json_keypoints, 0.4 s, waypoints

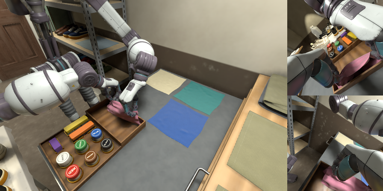R 335 11 89, -5 0 -100, 21 98 -1, 0, tips 21 54 150, 30 65 153, 6 66 153. L 505 -30 100, 13 -3 -99, 20 98 -1, 0, tips 23 -43 153, 29 -62 155, 7 -59 154. Base. Camera 804 -412 606, -39 66 -64, 87 50 -2
{"right": {"points": [341.0, 11.2, 208.9, 332.7, 1.6, 89.1, 336.8, 21.2, 89.0], "thumb": [20.7, 54.1, 150.3], "index": [30.2, 65.2, 153.2], "middle": [5.5, 65.9, 152.9]}, "left": {"points": [489.1, -26.1, 218.4, 507.0, -20.5, 99.5, 503.0, -40.1, 99.6], "thumb": [22.8, -42.9, 152.9], "index": [29.1, -61.8, 154.5], "middle": [6.8, -59.2, 154.0]}, "base": [0.0, 0.0, 0.000]}

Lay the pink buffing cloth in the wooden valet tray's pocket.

{"right": {"points": [336.3, -7.8, 189.5, 328.8, -17.6, 69.7, 333.0, 2.4, 69.6], "thumb": [23.6, 67.2, 145.2], "index": [29.3, 54.1, 148.4], "middle": [6.0, 61.3, 150.9]}, "left": {"points": [489.0, -47.0, 198.6, 503.6, -40.1, 79.2, 499.6, -59.7, 79.3], "thumb": [23.5, -64.9, 145.0], "index": [28.7, -46.0, 147.5], "middle": [6.9, -53.4, 150.8]}, "base": [0.0, 0.1, 0.000]}
